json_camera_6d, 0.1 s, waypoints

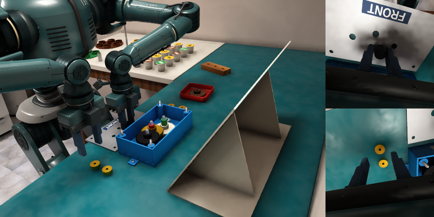R -188 94 703, 5 87 49, 54 -44 72, 46. L -113 50 883, 7 87 49, 55 -44 71, 25. Base. Camera 487, -7 -87 -49
{"right": {"position": [-0.188, 0.094, 0.703], "rotation": [-0.840, -0.227, 0.494, 0.540, -0.440, 0.717], "gripper": 0.046}, "left": {"position": [-0.113, 0.050, 0.883], "rotation": [-0.833, -0.218, 0.509, 0.550, -0.440, 0.710], "gripper": 0.025}, "base": [0.000, 0.000, 0.000]}

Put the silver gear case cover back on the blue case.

{"right": {"position": [-0.187, 0.093, 0.702], "rotation": [-0.836, -0.226, 0.499, 0.545, -0.445, 0.711], "gripper": 0.046}, "left": {"position": [-0.113, 0.050, 0.883], "rotation": [-0.837, -0.214, 0.504, 0.543, -0.437, 0.717], "gripper": 0.013}, "base": [0.000, 0.000, 0.000]}
